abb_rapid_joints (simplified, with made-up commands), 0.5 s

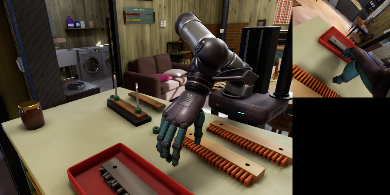R joints 23 50 72 86 -80 55 57, 633 201 1021, 1 0 -100, 99 14 1, 84, tips 15 -3 124, 21 97 125, 4 96 125, -13 97 122, -27 96 107. Torso joints 656. Base. Camera 916 449 1294, -54 -77 -35, -81 59 -4
MoveAbsJ [22.6,50.3,72.1,85.6,-79.7,54.6,57.2], v10, fine, tool0;
g_MoveTo 84.4;
Set_thumb [14.8,-2.9,124.2];
Set_index [21.2,96.6,125.3];
Set_middle [3.8,96.4,125.2];
Set_ring [-12.9,97.4,122.0];
Set_little [-27.1,95.7,106.7];
Set_torso [655.5];
Set_base [0.0,0.0,0.0];

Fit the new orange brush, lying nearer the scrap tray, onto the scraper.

MoveAbsJ [28.6,41.0,76.0,104.9,-80.7,52.8,73.6], v200, fine, tool0;
g_MoveTo 84.6;
Set_thumb [14.9,-3.7,124.5];
Set_index [21.2,96.7,125.3];
Set_middle [3.8,97.2,125.1];
Set_ring [-12.8,97.6,122.0];
Set_little [-27.5,97.7,105.7];
Set_base [0.1,0.0,0.0];
